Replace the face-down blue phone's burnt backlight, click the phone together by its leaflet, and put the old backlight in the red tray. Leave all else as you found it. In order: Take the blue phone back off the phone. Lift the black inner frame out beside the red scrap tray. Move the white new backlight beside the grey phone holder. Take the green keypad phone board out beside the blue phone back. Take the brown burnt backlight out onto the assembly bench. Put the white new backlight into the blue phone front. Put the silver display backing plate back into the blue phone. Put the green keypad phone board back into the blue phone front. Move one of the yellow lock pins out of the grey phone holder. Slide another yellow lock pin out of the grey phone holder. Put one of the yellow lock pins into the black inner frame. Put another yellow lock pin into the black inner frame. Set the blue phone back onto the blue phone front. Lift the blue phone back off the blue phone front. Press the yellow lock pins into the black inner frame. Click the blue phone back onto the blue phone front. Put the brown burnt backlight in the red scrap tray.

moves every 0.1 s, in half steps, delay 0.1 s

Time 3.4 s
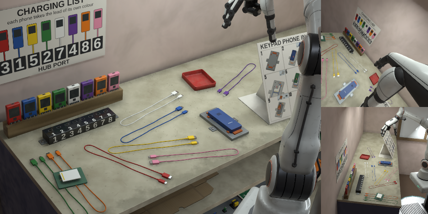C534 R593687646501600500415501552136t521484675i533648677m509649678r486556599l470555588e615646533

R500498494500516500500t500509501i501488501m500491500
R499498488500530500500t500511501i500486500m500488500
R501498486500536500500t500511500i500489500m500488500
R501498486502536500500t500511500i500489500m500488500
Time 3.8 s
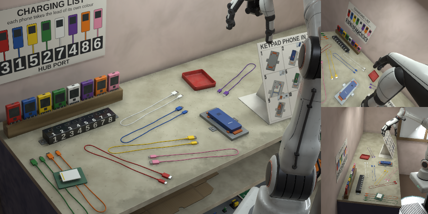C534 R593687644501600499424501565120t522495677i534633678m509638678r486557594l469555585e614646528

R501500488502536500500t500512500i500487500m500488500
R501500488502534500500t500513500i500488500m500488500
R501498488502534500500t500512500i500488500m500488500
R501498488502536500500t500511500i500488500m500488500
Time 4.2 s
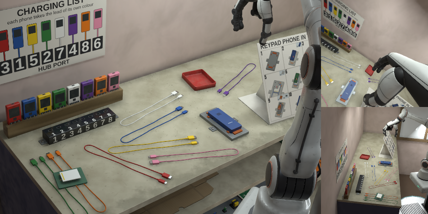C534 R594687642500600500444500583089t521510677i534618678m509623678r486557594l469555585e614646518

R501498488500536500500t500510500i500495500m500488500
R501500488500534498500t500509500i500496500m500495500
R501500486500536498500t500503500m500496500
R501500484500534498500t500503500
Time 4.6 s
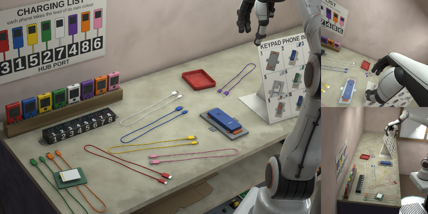C534 R594687640500600500469500595066t521523677i534609678m509610678r486557594l469555585e614647510

R501500484500536500500t500502500i500498500m500497500l501500499
R501498488500536500500t500511499i500494499m500494499r500501496l501501497
R501502488500534498500t500502500i500499500m500499500r500500499l501500500
R501504488500534498500t500498500i500502500m500502500r500500501l500500501
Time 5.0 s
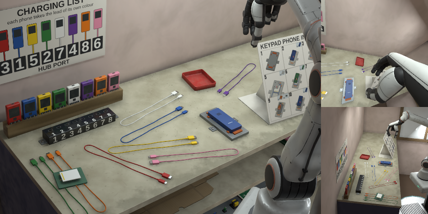C534 R595687637500600500497500600054t522529676i534604678m509605677r486558592l470556583e617648505

R499506490500534498500
R499518490500534498500i500502500
R501548490500532498500
R503576488498530500500
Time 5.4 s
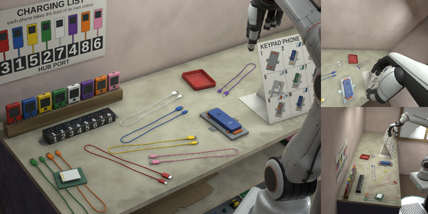C534 R595690634500600502523498597062t521525676i534608678m509608678r486557594l470556585e619648503

R501592488498528500500
R499596490500526498500
R501598490500524498500
R501600490500524498500
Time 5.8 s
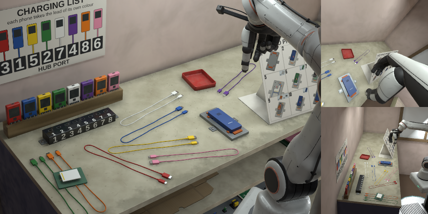C534 R595710632501600501543498590062t521525676i534608678m509608678r486557594l470556585e622649502

R501600490498526500500
R501600492500526500500
R501598492500526498500
R501598490500526498500
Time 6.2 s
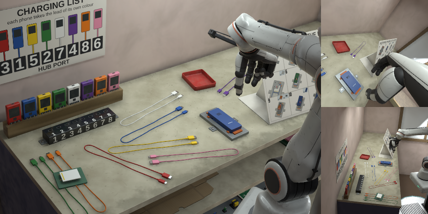C534 R595732630501600501560499580062t521525676i534608678m509608678r486557594l470556585e621648506

R501596492500524500500
R501592492500524500500
R501576492500520500500
R501564492500516500500
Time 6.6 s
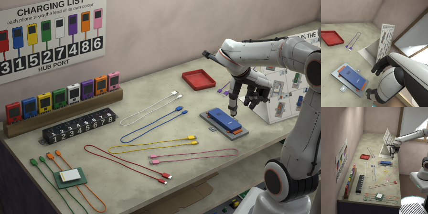C534 R595753629501600501573498568062t521525676i534608678m509608678r486557594l470556585e617646517

R502548494500512500500
R500532496500508500500
R500516498500504500500
hold
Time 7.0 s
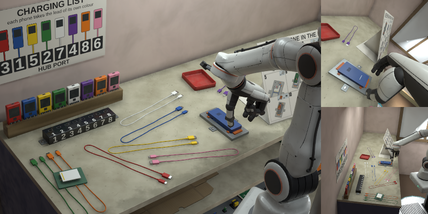C534 R596762628501600501579498562062t521525676i534608678m509608678r486557594l470556585e614646524

hold
hold
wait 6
R491502513
R482506525
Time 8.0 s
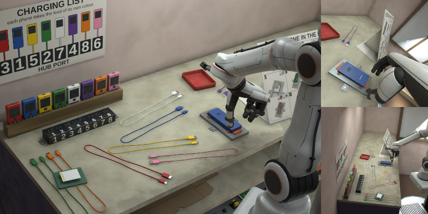C534 R596763628501600501579498562062t521525676i534608678m509608678r486557594l470556585e613646524

R473510536
R467512543
R463516549
R465522547
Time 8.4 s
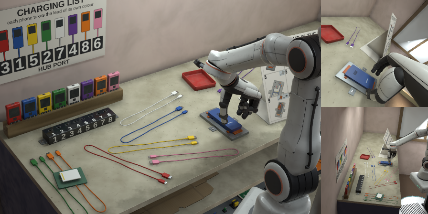C534 R590765635502600501579498562062t521525676i534608678m509608678r486557594l470556585e608647533

R476530532
R489534515
R496528504
R500520498
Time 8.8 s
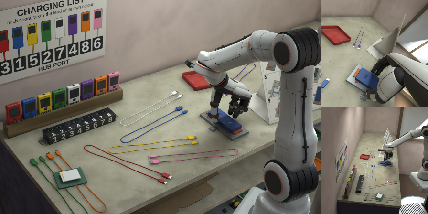C534 R584771643502600500579498562062t521525676i534608678m509608678r486557594l470556585e602649543

R502508498
hold
hold
R500500498500500498500t500505500i500496500m500496500
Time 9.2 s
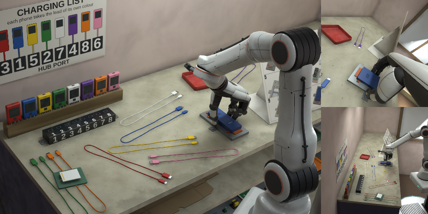C534 R584773643502600502579498562062t521525676i533608678m509608678r486557594l470556585e602649544

R500494496502500496500
Rt500505500i500496500m500496500
Rt500504500i500496500m500496500
Ri500501500m500496500
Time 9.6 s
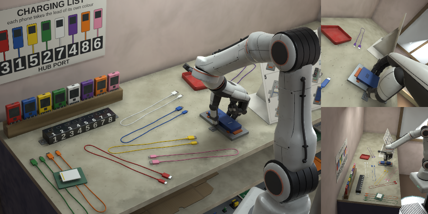C534 R584773642504600503579496562054t522530676i534604678m509605678r486557594l470556585e602649544

Rt500503500m500501500
Rt500504500
Rt500504500
Rt500505500
Rt500505500
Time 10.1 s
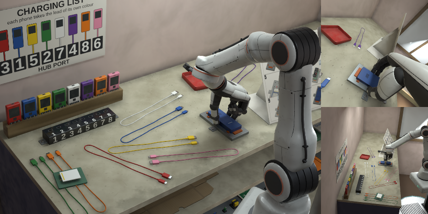C534 R584772642503600502579496562051t522533677i534605678m509605678r486557594l470556585e602649544

Rt500506499i500497500m500496499
Rt501520495i499490499m500489497r500500497l501500497
Rt503533490i498483497m500483495r500500496
Rt503537488i498482496m499482494r500500496l501501496
Rt503537488i498481496m499480494r500500496l501501496
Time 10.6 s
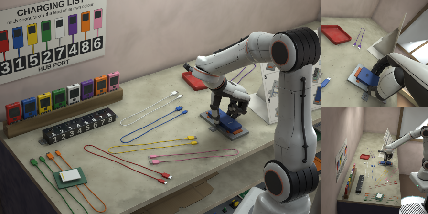C534 R584772642503600502579496562046t522536677i533604678m509604678r486557591l470556582e602649544

Rr500500496
Rr500501496l500501497
Rr500501496l500501497
hold
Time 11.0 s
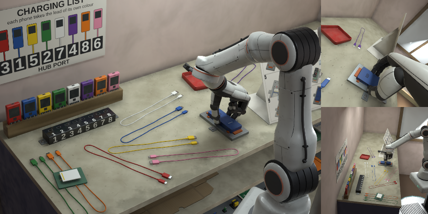C534 R584772642503600502579496562046t521536677i533603678m509603678r486557586l470557578e602649544

Rr500501496l500501497
hold
R500496500r499501497l500501497
R500494500
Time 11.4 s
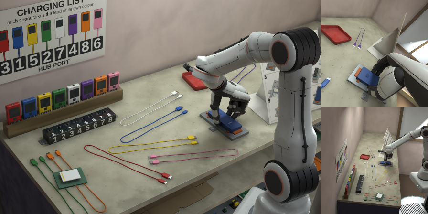C534 R584772642503600502579496562046t521536677i533603678m509603678r486558581l469559574e602649544

R500492500t504538487r499502499
R500488500
R502488498
R502492498
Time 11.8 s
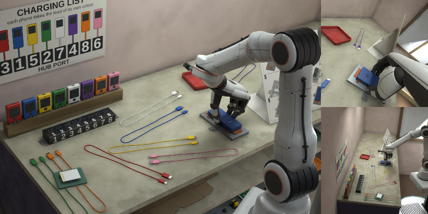C534 R584771643503600502579496562046t522536677i533603678m509603678r485560580l469559572e602649543

R500494500
R500494500
R500492500
R500492498
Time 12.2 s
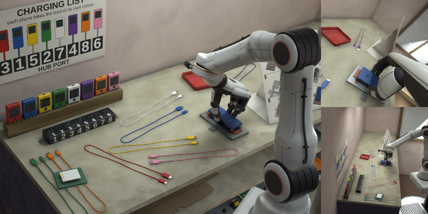C534 R584770643503600502579496562046t522536677i533603678m509603678r485560580l469559572e602649543

R500494498
R502496498
hold
hold
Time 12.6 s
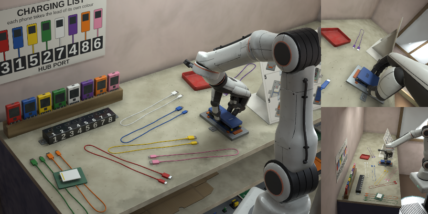C534 R584769642503600502579496562046t522536677i533603678m509603678r485560580l469559572e603649542

hold
R497494510500494500500
R491488521500486500500
R485490535500478500500
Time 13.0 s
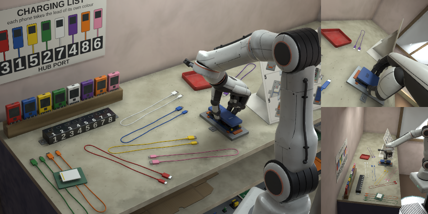C534 R584768644503600502577496564046t522536677i533603678m509603678r485560580l469559572e603649542

R479496548500470502500t503537488r500501499
R474500556500466502500
R476498556502464500500
R474496556504464502500
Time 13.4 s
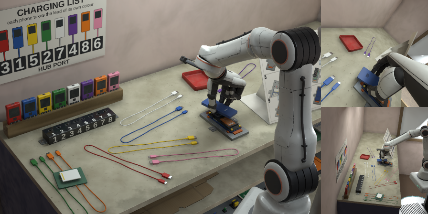C534 R579767655503600502560497580046t522536677i533603678m509603678r485561579l469559572e602649545

R474498558502464502500
R476500558502464502500
R476502558504464502500
R476506558504464502500
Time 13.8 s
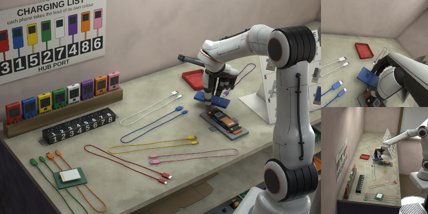C534 R573768667502600502536497593046t522536677i533603678m509603678r485561579l469559572e601651551

R476510554502466502500
R481520541502474504500
R490530527504484504500
R497530512504492502500
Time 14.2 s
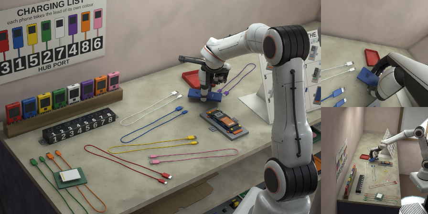C534 R569772678501600502515497599046t522536677i533603678m509603678r485561579l469559572e600655559

R498522502
R500510498
hold
hold
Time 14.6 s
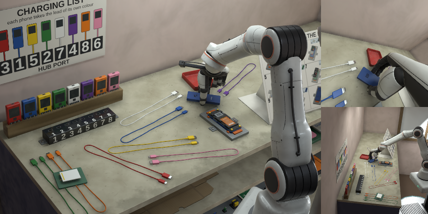C534 R568776679501600504512496599046t521536677i533603678m509603678r485561579l469559572e599656562

Rt502528492i499486497m500486496
Rt500510498i500495499m500495499
Rt500499500i500501500m500501500
Rt500499500i500501500
Rt500498500i500501500m500501500
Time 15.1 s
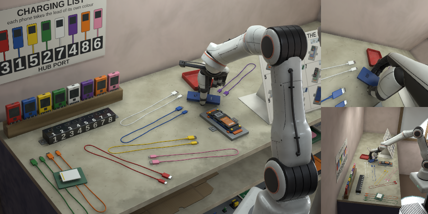C534 R568776679500600504512496599048t521536677i534605678m509605678r485561579l469559572e599656562

Rt500497500i500501500m500501500
Rt500496500i499502500m500502499
hold
Rt500495501r501500500l499500500
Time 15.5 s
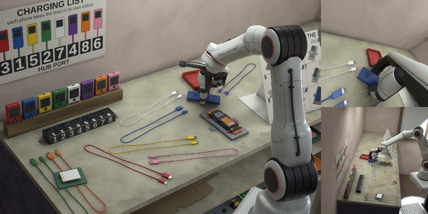C534 R568776679501600504512496599051t521535676i533607678m509607678r485561579l469559572e599656562

Rm500499500
Rt500495501i500498500m500497501
Ri501497500m500496501
R502500496t500494501m500498500
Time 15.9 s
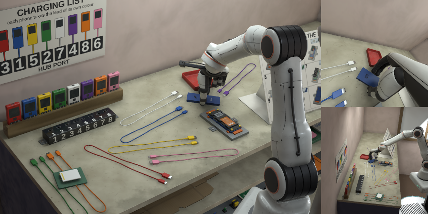C534 R568776679501600504512496599052t521533676i533607678m509607678r486561579l468559572e599656562

R502488496t501493501i500499500
R503474492r499500500l501500500
R507464481500508500500t500497500r499499502l501500502
R512468469500520500500t499500499r499499505l502497507
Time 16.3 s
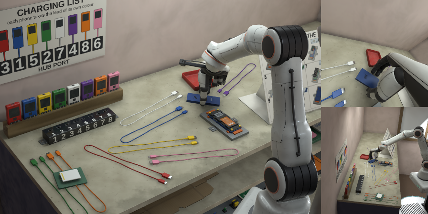C534 R568773679501600504512496599056t522527677i533605678m509605678r486561579l468559572e600655560

R517476459500528500500r500495507l501498505
R520482450500532500500i501500500r500498508l501498507
R522488446498534498500r500500505l501499506
R522492446498534498500r500500506l501499505
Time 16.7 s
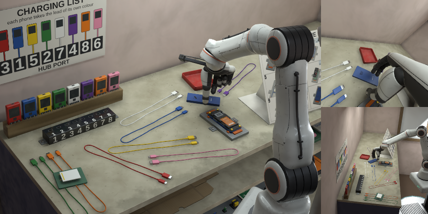C534 R572768670500600505531495595056t521527676i533605678m509605678r486557587l469557579e601652553

R522496444498534498500r500500503
R524500444498534498500r500500503l500500502
R524500444498534498500r500500502
R522502446498534498500
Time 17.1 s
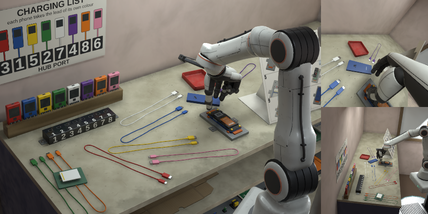C534 R577766659502600505555495584056t521527676i534605678m509605678r486558593l470556584e602650546

R520502448498534498500
R519502453496532498500
R517502463496524498500
R512502471498516498500
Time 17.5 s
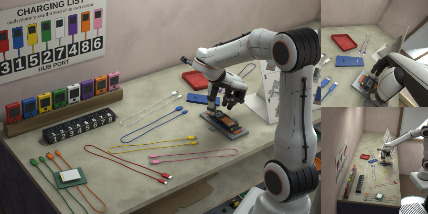C534 R581767648503600504573495568056t521527676i534605678m509605678r486557594l469556585e602649543

R507500483498510498500
hold
R500500500498500500500
hold
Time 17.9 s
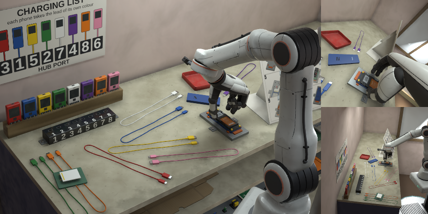C534 R583767644504600503579495561056t521527676i534605678m509605678r486557594l469556585e602649543

hold
hold
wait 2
R502512500
R502524500
